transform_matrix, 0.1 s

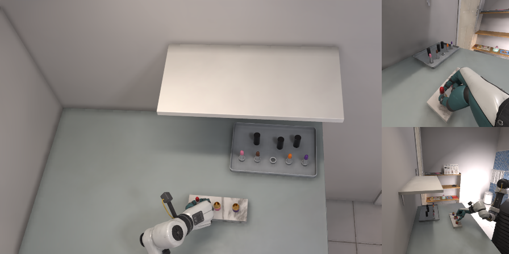R 504 -362 73, 60 -15 -78, -22 -98 1, 3, tips 15 33 124, 16 58 125, 7 44 68, -10 40 59, -21 40 54. Base. Camera -42 -217 1438, 51 -15 -85, -43 -90 -10
matrix: 0.766 -0.222 0.603 0.504 -0.166 -0.975 -0.148 -0.362 0.621 0.013 -0.784 0.073; gripper: 0.003; thumb: 0.015 0.033 0.124; index: 0.016 0.058 0.125; middle: 0.007 0.044 0.068; ring: -0.010 0.040 0.059; little: -0.021 0.040 0.054
base: 0.000 0.000 0.000

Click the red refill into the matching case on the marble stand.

matrix: 0.766 -0.222 0.604 0.504 -0.166 -0.975 -0.148 -0.362 0.621 0.013 -0.783 0.074; gripper: 0.000; thumb: 0.019 0.068 0.108; index: 0.023 0.025 0.107; middle: 0.007 0.044 0.065; ring: -0.010 0.041 0.058; little: -0.021 0.041 0.052
